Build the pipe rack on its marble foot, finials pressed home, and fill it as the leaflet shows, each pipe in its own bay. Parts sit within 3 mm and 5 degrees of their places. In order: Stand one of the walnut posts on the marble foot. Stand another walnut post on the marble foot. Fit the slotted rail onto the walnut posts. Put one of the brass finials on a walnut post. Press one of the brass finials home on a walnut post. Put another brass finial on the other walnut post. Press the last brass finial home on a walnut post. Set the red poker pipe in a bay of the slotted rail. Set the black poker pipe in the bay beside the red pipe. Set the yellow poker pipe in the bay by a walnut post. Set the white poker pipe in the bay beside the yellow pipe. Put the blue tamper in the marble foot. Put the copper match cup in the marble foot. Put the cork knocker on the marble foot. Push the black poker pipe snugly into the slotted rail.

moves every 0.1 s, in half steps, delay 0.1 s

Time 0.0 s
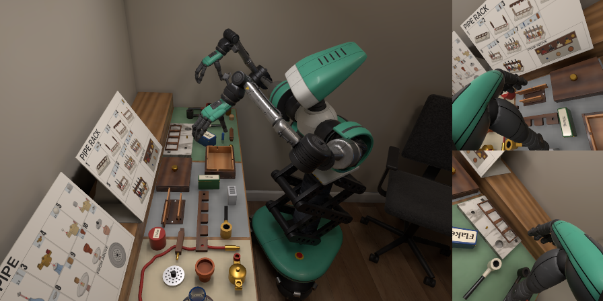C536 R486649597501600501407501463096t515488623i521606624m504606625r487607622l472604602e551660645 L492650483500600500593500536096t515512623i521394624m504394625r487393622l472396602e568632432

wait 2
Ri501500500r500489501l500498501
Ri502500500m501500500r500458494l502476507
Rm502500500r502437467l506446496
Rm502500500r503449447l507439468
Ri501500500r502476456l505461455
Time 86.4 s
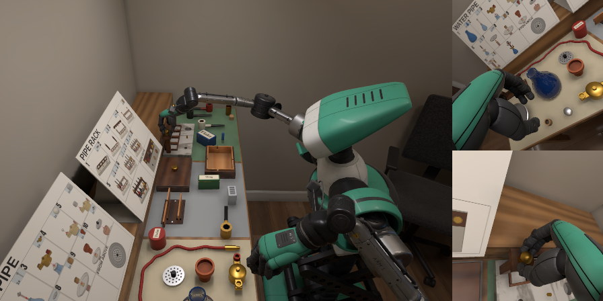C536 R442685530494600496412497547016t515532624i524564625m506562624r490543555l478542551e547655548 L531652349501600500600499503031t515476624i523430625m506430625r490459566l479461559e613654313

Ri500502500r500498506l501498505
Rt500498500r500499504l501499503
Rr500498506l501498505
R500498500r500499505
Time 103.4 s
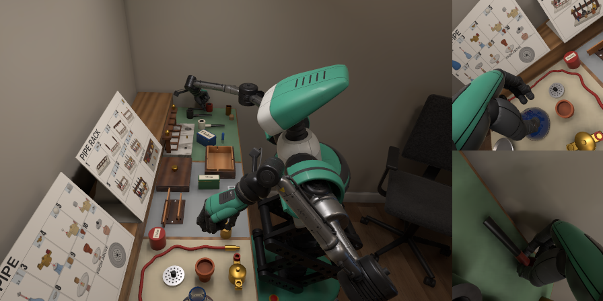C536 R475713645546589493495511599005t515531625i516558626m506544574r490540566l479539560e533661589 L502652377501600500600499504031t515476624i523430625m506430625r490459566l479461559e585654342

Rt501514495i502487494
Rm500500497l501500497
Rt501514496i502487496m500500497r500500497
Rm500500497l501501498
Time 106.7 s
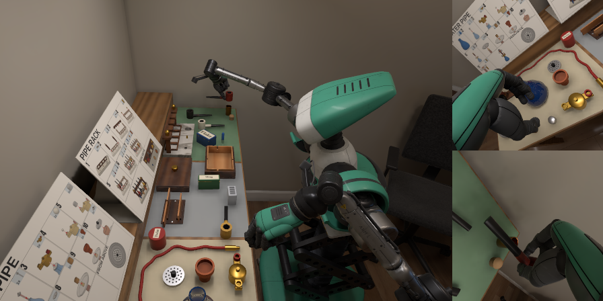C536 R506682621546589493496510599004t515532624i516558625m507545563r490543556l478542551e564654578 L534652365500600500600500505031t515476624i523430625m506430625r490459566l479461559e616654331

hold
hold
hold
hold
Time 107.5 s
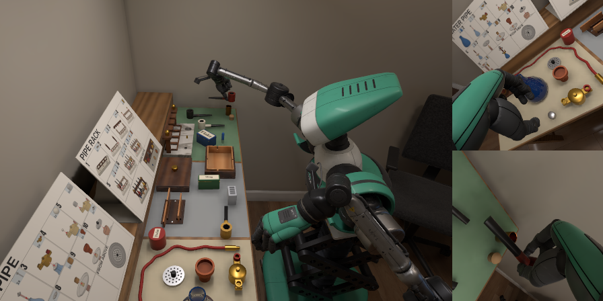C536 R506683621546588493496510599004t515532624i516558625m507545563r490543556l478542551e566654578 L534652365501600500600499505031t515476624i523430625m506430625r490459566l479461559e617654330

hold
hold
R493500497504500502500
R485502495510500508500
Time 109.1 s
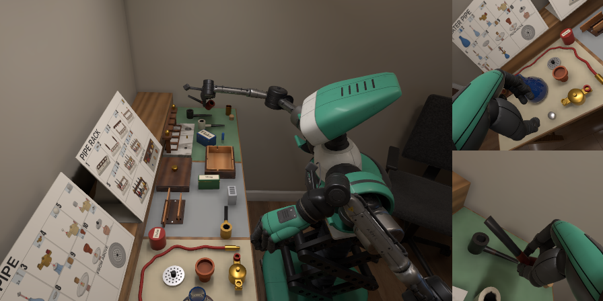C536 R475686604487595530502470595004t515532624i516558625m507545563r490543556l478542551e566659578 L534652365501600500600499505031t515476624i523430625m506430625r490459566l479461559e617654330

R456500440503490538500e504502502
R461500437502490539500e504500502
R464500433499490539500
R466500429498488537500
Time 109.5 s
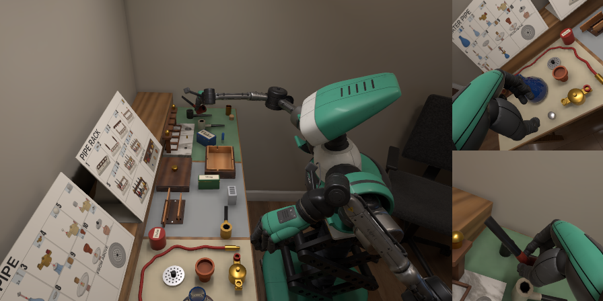C536 R465686589457586529503470595004t515532624i516558625m507545563r490543556l478542551e566660578 L534652365501600500600499505031t515476624i523430625m506430625r490459566l479461559e617654330

R471500426495488537500
R474498424492486536500
R478498422490486535500
R482498421487486535500
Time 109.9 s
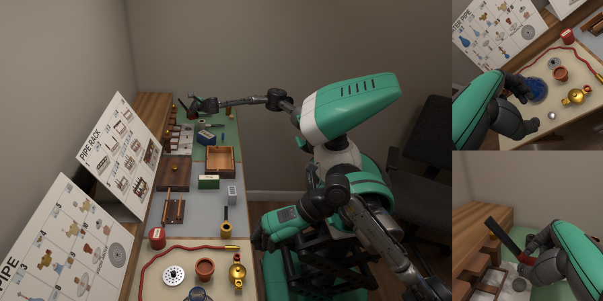C536 R460685575438575521502475597004t515532624i516558625m507545563r490543556l478542551e566661578 L534652365501600500600499505031t515476624i523430625m506430625r490459566l479461559e617654330

R487498418483484533500
R491498417482484531500
R496496417482484531500e503502501
R499498417481484529500e504500502
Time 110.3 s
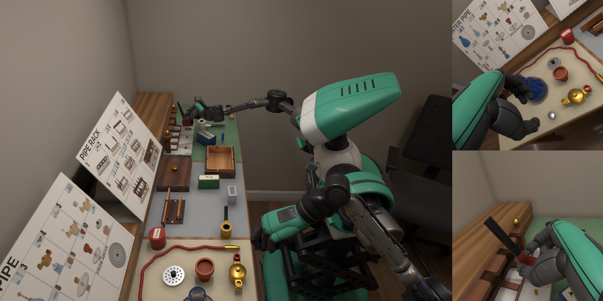C536 R458685558421562505496487599004t515532624i516558625m507545563r490543556l478542551e566663578 L534652365501600500600499505031t515476624i523430625m506430625r490459566l479461559e617654330

R501502421479484526500
R501514428479486523500
R493534445485488517500
R485554467490492511500
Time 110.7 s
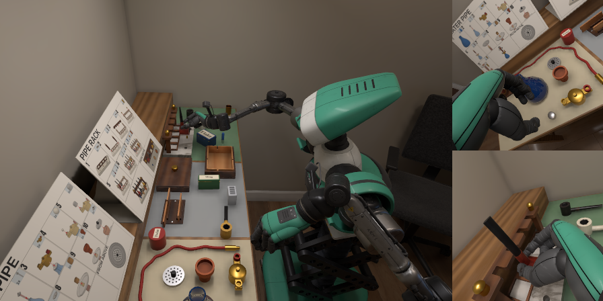C536 R457687543413548489487499599004t515532624i516558625m507545563r490543556l478542551e566665578 L534652365501600500600499505031t515476624i523430625m506430625r490459566l479461559e617654330

R484558487
R486544497
R493522500
hold
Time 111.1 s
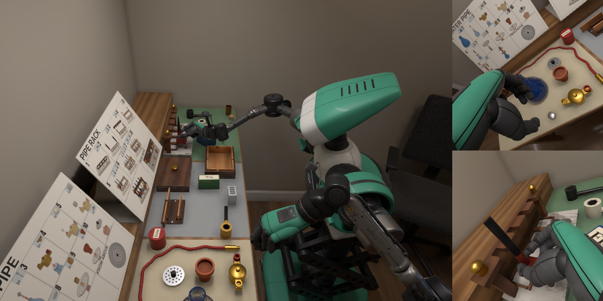C536 R454696541412546487486501599004t515532624i516558625m507545563r490543556l478542551e564668576 L534652365501600500600499505031t515476624i523430625m506430625r490459566l479461559e617654330

R503500501
hold
hold
R497500499
R494502499498498501500
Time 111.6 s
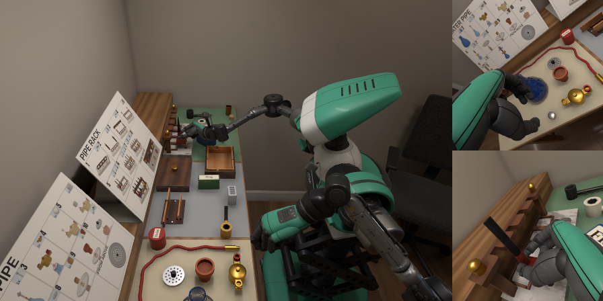C536 R454696541412546487486501599004t515532624i516558625m507545563r490543556l478542551e564668576 L534652365501600500600499505031t515476624i523430625m506430625r490459566l479461559e617654330

R488504496498496501500
R485506495498494501500
R480506494
R478506495499496503500
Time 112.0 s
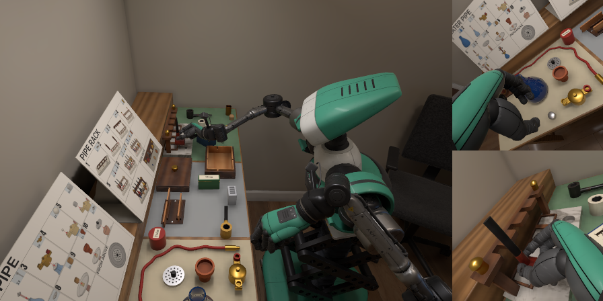C536 R452697540412545484483502599004t515532624i516558625m507545563r490543556l478542551e563669576 L534652365501600500600499505031t515476624i523430625m506430625r490459566l479461559e617654330

R475502498
R473500499500498500500
R475498498e481496489
R477498498
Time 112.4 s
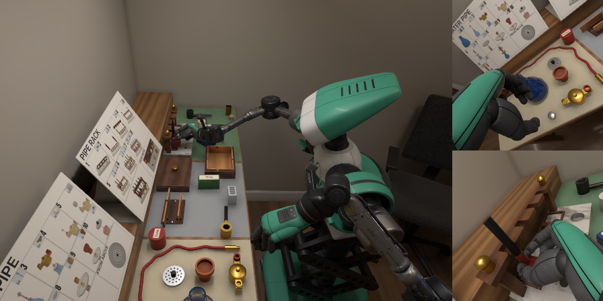C536 R447698539412545483481502598004t515532624i516558625m507545563r490543556l478542551e559670574 L534652365501600500600499505031t515476624i523430625m506430625r490459566l479461559e617654330

R483498499
R488500500
hold
hold
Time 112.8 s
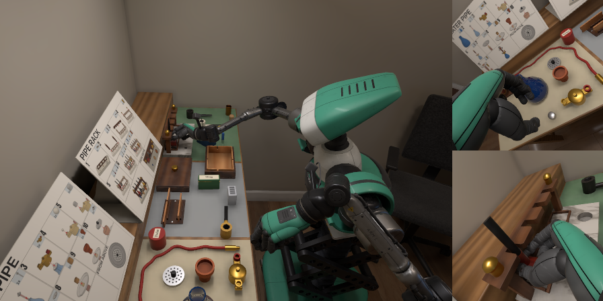C536 R443698539412545483481502598004t515532624i516558625m507545563r490543556l478542551e557669572 L534652365501600500600499505031t515476624i523430625m506430625r490459566l479461559e617654330

R500498500
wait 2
R500500500
R500500500498500501500
R498502501496500501500
R498504501
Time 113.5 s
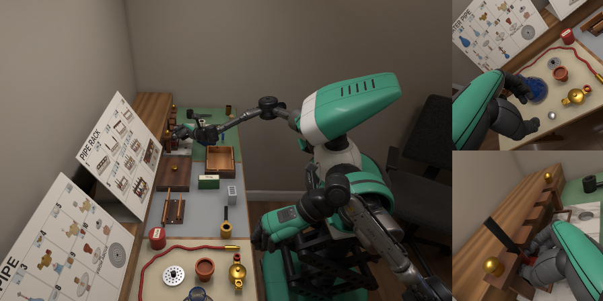C536 R443698539412544482481503598004t515532624i516558625m507545563r490543556l478542551e557670572 L534652365501600500600499505031t515476624i523430625m506430625r490459566l479461559e617654330

R498506501497500499500
R500508500
R500508500
R500508500
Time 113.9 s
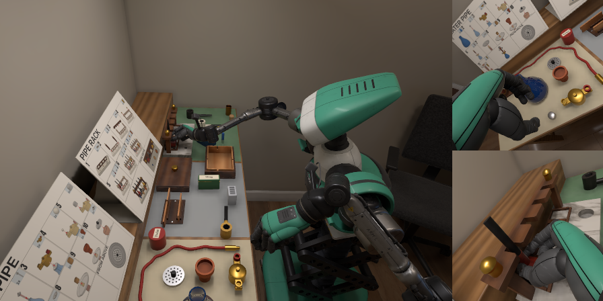C536 R443700539412545482481504598004t515532624i516558625m507545563r490543556l478542551e557670572 L534652365501600500600499505031t515476624i523430625m506430625r490459566l479461559e617654330

R500506500
R500504500
R502502499
hold
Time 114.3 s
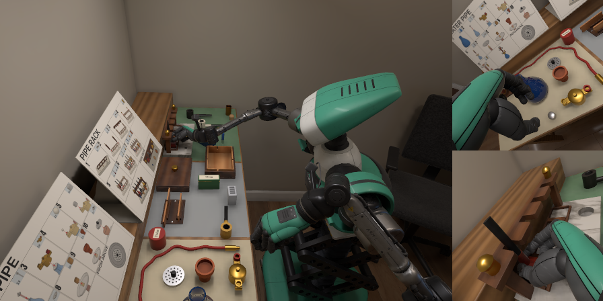C536 R443701539412544482481504598004t515532624i516558625m507545563r490543556l478542551e557670572 L534652365501600500600499505031t515476624i523430625m506430625r490459566l479461559e617654330

hold
hold
Rt501507498i501493498
Rt499500500i500499500
Rt500499500i500501500
Rt500498500i500501500
Rt500498500i500502500
Rt500498500i499502500
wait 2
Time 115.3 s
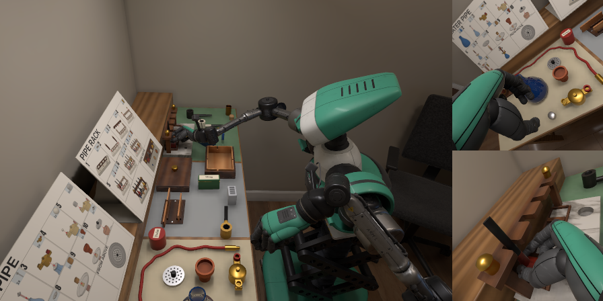C536 R443701539412545482481504598009t515529624i515561626m507545563r490543556l478542551e557670572 L534652365501600500600499505031t515476624i523430625m506430625r490459566l479461559e617654330

Ri500501500
Rt500499500
R504498502
R511494502t500498500
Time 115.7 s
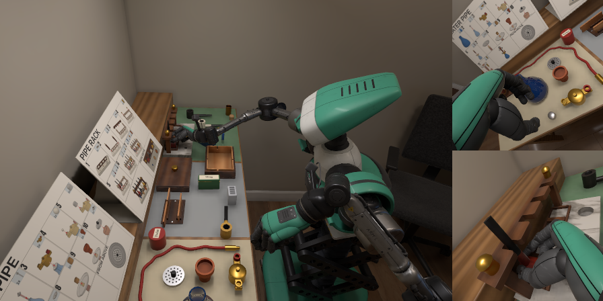C536 R443701539412544482481504598010t515529624i515562626m507545563r490543556l478542551e558670572 L534652365501600500600499505031t515476624i523430625m506430625r490459566l479461559e617654330

R525486505t501499500i500501500m500500501r500499501l500499501
R539474508t501501500i500502500m500498504r500498504l500498503
R548466512t500502500m500497506l501497504
R551460512m500499505r500498506l500499504
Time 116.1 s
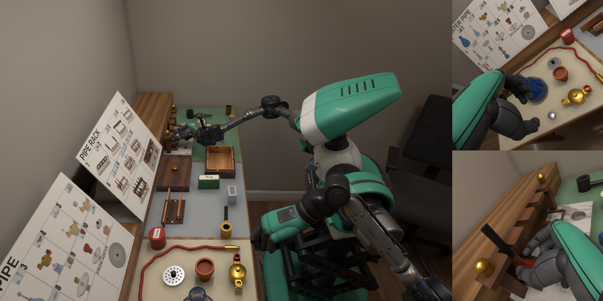C536 R450696541412544482482504598010t515529624i516563626m507543566r490541559l478540553e563668576 L534652365501600500600499505031t515476624i523430625m506430625r490459566l479461559e617654330

R546462523499500496500t500496500i500505499m500500503r500500504l501500503
R537470545503502491500t500496500m500500502r500500503l500500502
R525484572505502482500m500500502r500500502l500500502
R517496596508502476500m500500502r500500502l500500502
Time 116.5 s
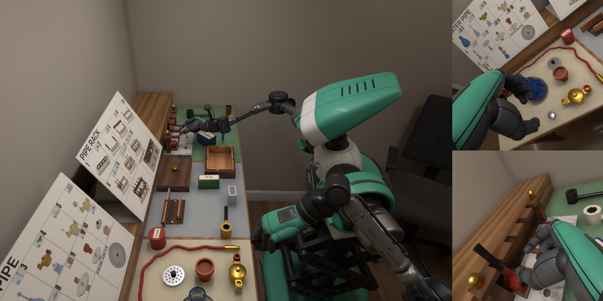C536 R458691551416552484483503598015t515525624i516568625m507543570r490541563l478540557e572664581 L534652365501600500600499505031t515476624i523430625m506430625r490459566l479461559e617654330

R510502610509504470500m500500502r500500502
R510506615511504469500m500500502r500500502l501500502
R509506613511504469500m500500502
R510506615510504467500m500500502
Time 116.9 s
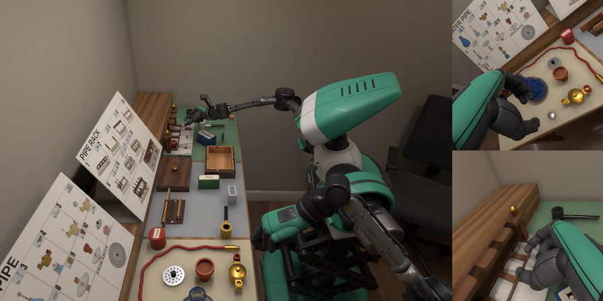C536 R460693572427567490485499599015t515525624i516569625m507543572r490541566l479540559e578662583 L534652365501600500600499505031t515476624i523430625m506430625r490459566l479461559e617654330

R510506615510504467500m500501502l500499501
R509506616511504469500e497492499
R509508616511504469500e486490497
R509508613511504469500
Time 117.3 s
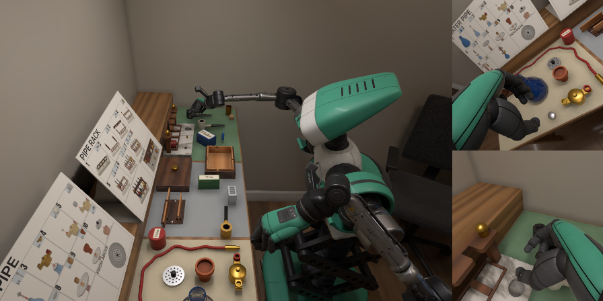C536 R461695595443582497487495599016t515525624i516569625m507544574r490541566l478539560e577660583 L534652365501600500600499505031t515476624i523430625m506430625r490459566l479461559e617654330

R510510610510504467500
R508510607509504470500
R507506591508504476500
R505504566508504483500
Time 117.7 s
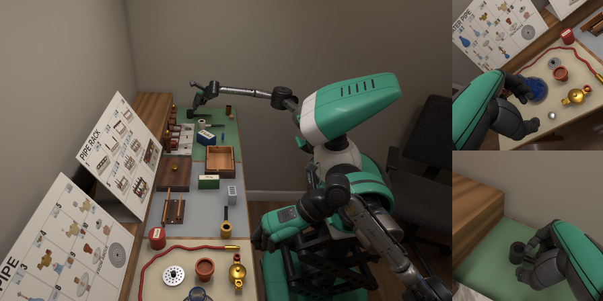C536 R463697617461592503488492599016t515525624i516569625m507544574r490541566l478539560e571660581 L534652365501600500600499505031t515476624i523430625m506430625r490459566l479461559e617654330

R502502537505502490500
hold
hold
hold
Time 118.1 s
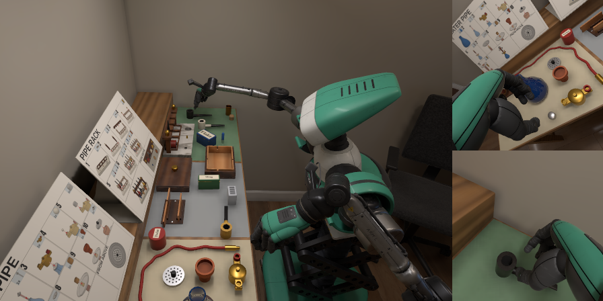C536 R464697622465594505488490599016t515525624i516569625m507544574r490541566l478539560e568660579 L534652365501600500600499505031t515476624i523430625m506430625r490459566l479461559e617654330

hold
R498508501
R499516503
R497532502
R497544502
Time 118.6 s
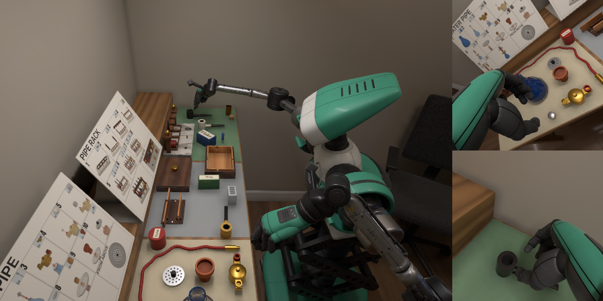C536 R464700622465594506488490599016t515525624i516569625m507544574r490541566l478539560e568661579 L534652365501600500600499505031t515476624i523430625m506430625r490459566l479461559e617654330

R498554501
R498552501
R500542500
R500528500
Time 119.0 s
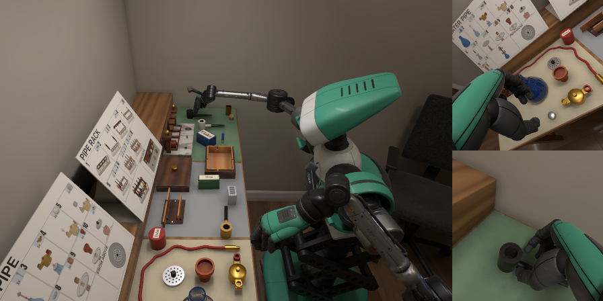C536 R463710622465594505488490599016t515525624i516569625m507544574r490541566l478539560e567664579 L534652365501600500600499505031t515476624i523430625m506430625r490459566l479461559e617654330

hold
hold
hold
hold
hold
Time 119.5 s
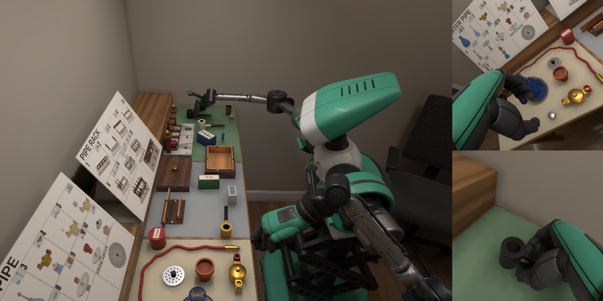C536 R463712622465594505488490599016t515525624i516569625m507544574r490541566l478539560e567664579 L534652365501600500600499505031t515476624i523430625m506430625r490459566l479461559e617654330

R500500500
R500502500
R500504500
R500508500
R502510499
R502510499
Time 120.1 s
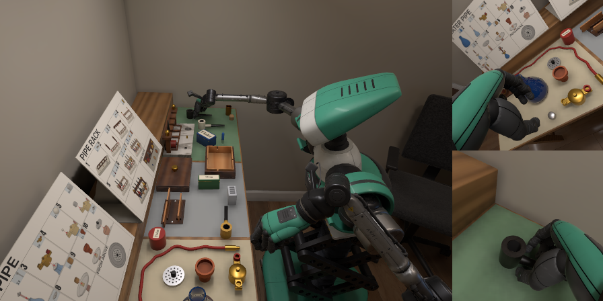C536 R463714622465594505488490599016t515526624i516569625m507544574r490541566l478539560e567664579 L534652365501600500600499505031t515476624i523430625m506430625r490459566l479461559e617654330

R500508500
R500498500
hold
hold
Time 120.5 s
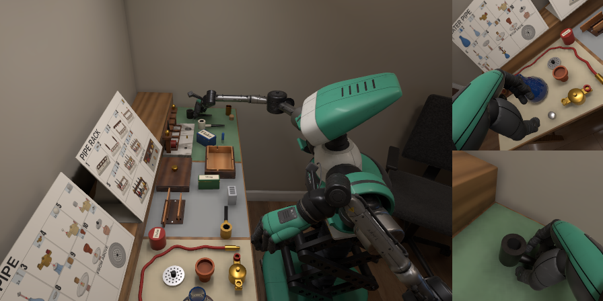C536 R463714622465594505488490599016t515526624i516569625m507544574r490541566l478539560e567664579 L534652365501600500600499505031t515476624i523430625m506430625r490459566l479461559e617654330

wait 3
R501500502
Rt500502500
Rt500504500i500497500
hold
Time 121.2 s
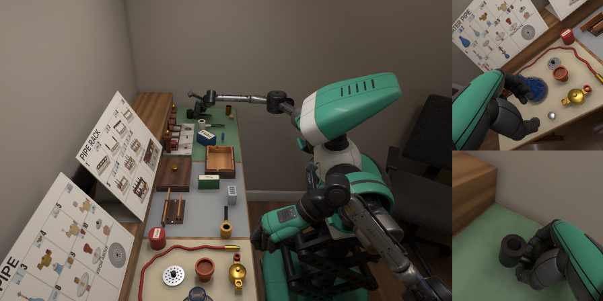C536 R463714622465594505488490599014t515527624i516568625m507544574r490541566l478539560e567664579 L534652365501600500600499505031t515476624i523430625m506430625r490459566l479461559e617654330

Rt500504500
Rt500503500i500497500
Rt500503500
Rt500503500i500497500
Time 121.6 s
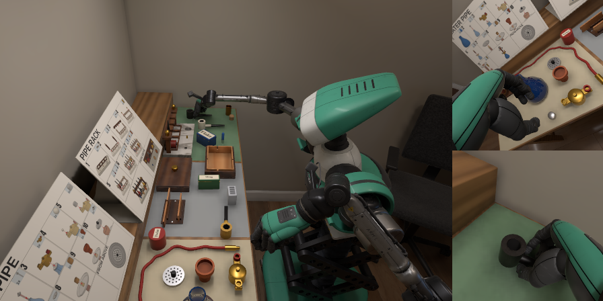C536 R463714622465594505488490599007t516532624i516564625m507544574r490541566l478539560e567664579 L534652365501600500600499505031t515476624i523430625m506430625r490459566l479461559e617654330

Rt500503500i500497500
Rt500503500i500497500
Rt499503500i500497500
Rt500501500i500499500
Rt501506498i501494498m500500498r500500499l500501498
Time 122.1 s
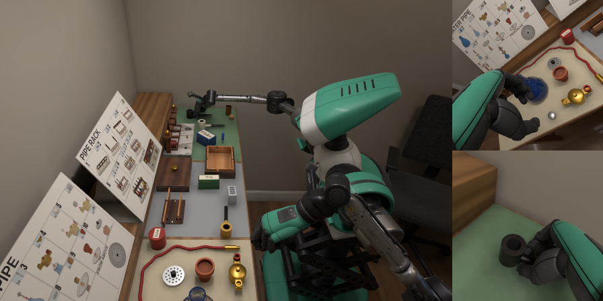C536 R463714622465594505488490599005t515534624i516562625m507544574r490541566l478539560e567664579 L534652365501600500600499505031t515476624i523430625m506430625r490459566l479461559e617654330

Rt501512496i501489496m500500497r500500497l501500497
Rt501513496i502487496m500500497l501501497
Rt501513496m500500497r500500497l501501497
Rm500500497r500500497
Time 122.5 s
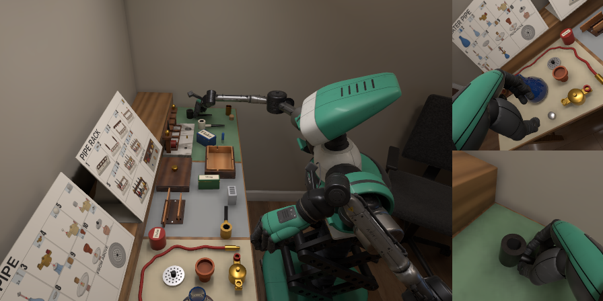C536 R463714622465594505488490599003t516535624i516561625m507544571r490541563l479540557e567664579 L534652365501600500600499505031t515476624i523430625m506430625r490459566l479461559e617654330

Rm500500497l500500498
Rm500500497r500500497l500500498
hold
Rm500500497r500501497l500501498
R499494498
